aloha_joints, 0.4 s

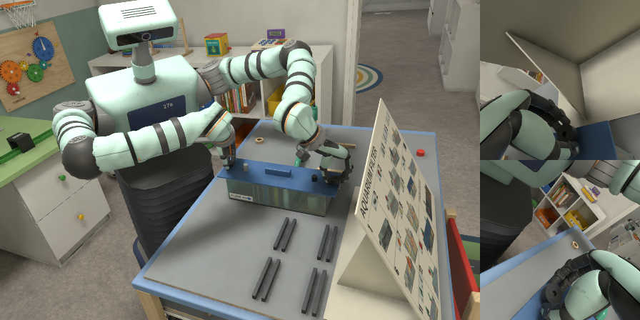R joints 111 32 -73 92 148 -81 -33, 422 94 858, -1 0 -100, -70 71 0, 22, tips 13 20 104, 20 55 105, 5 55 105. L joints 120 57 -99 83 112 -113 152, 667 258 858, 0 1 -100, -43 -90 -1, 21, tips 13 -21 105, 20 -55 105, 5 -56 105. Torso joints 96. Base. Camera 1160 -258 1364, -75 40 -52, 52 84 -11
[2.095, 1.000, -1.724, 1.454, 1.956, -1.976, 2.652, 0.26, 0.013, -0.021, 0.105, 0.020, -0.055, 0.105, 0.005, -0.056, 0.105, 1.943, 0.563, -1.281, 1.614, 2.583, -1.415, -0.576, 0.27, 0.013, 0.020, 0.104, 0.020, 0.055, 0.105, 0.005, 0.055, 0.105, 0.096, 0.000, 0.000, 0.000]

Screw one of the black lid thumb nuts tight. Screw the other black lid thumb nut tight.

[2.066, 1.064, -1.677, 1.536, 1.840, -1.878, 2.482, 0.06, 0.014, -0.034, 0.102, 0.019, -0.050, 0.104, 0.005, -0.049, 0.103, 1.954, 0.620, -1.306, 1.707, 2.463, -1.258, -0.433, 0.05, 0.014, 0.039, 0.099, 0.019, 0.047, 0.103, 0.005, 0.048, 0.102, 0.096, 0.000, 0.000, 0.000]
